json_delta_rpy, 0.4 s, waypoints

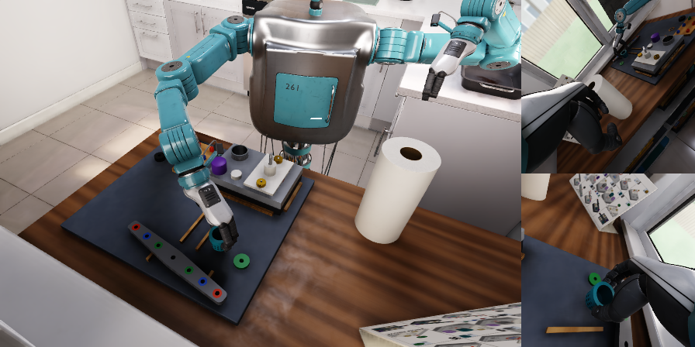R 675 -162 81, 0 -1 -100, 71 70 0, 44, tips 16 16 124, 24 75 125, 6 75 125. L 330 298 280, -1 0 -100, -87 50 0, 12, tips 17 -27 106, 18 -66 108, 7 -43 74. Base. Camera 1066 -28 650, -72 -9 -68, -14 99 2

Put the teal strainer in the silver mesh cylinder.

{"right": {"position": {"x": -88.3, "y": -4.0, "z": 41.0}, "rotation": {"roll": 0.1, "pitch": 0.4, "yaw": 4.6}, "grip": 0.31, "thumb": {"thumb_x": 0.7, "thumb_y": 12.7, "thumb_z": -1.9}, "index": {"index_x": -0.8, "index_y": -5.9, "index_z": -0.7}, "middle": {"middle_x": 0.0, "middle_y": -7.9, "middle_z": -1.7}}, "left": {"position": {"x": -0.4, "y": -0.3, "z": 0.1}, "thumb": {"thumb_x": 0.0, "thumb_y": 0.2, "thumb_z": 0.5}, "index": {"index_x": 0.5, "index_y": 0.0, "index_z": 0.0}, "middle": {"middle_x": 0.0, "middle_y": -0.2, "middle_z": -0.5}}}
